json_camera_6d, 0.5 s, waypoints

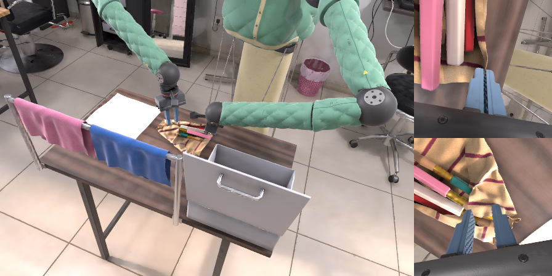R -143 -74 1237, 0 77 64, -86 33 -40, 24. L 22 -55 1301, -7 16 98, 34 -92 18, 2. Camera 1653, 10 -72 -69
{"right": {"position": [-0.143, -0.074, 1.237], "rotation": [0.518, 0.543, -0.661, -0.855, 0.331, -0.399], "gripper": 0.024}, "left": {"position": [0.022, -0.055, 1.301], "rotation": [-0.938, -0.347, -0.012, 0.339, -0.924, 0.178], "gripper": 0.002}}

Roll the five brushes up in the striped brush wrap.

{"right": {"position": [-0.142, -0.077, 1.240], "rotation": [0.574, 0.483, -0.660, -0.819, 0.343, -0.461], "gripper": 0.024}, "left": {"position": [0.022, -0.055, 1.301], "rotation": [-0.938, -0.347, -0.012, 0.340, -0.924, 0.178], "gripper": 0.004}}
